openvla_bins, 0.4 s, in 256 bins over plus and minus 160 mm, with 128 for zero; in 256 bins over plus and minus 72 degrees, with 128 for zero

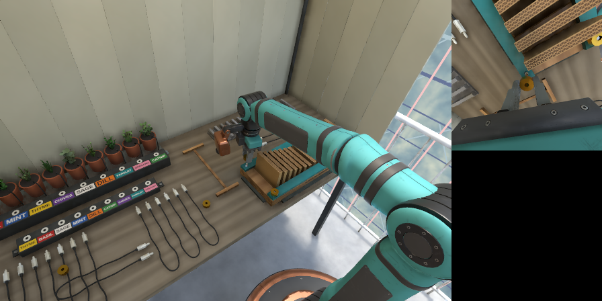R 80 21 983, -3 71 70, 31 67 -67, 27. Base. Camera 805, 3 -71 -70

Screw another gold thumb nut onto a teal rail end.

129 139 139 128 128 128 0 128 128 128
